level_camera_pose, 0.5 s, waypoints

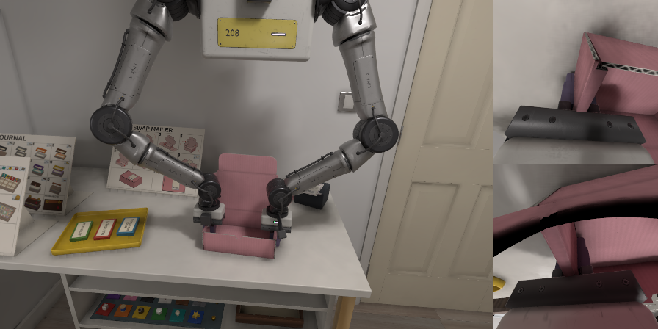R -109 580 803, 0 100 0, 99 0 -15, 9. L 109 581 770, 0 100 0, -99 0 15, 10. Base. Camera 1401, 1 38 93, 100 -3 0
R473645451500600500599500485009 L527645442500600500401500515010 B500500500

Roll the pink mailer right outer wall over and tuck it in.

R472645451500600500599500485028 L527645442500600500401500515028
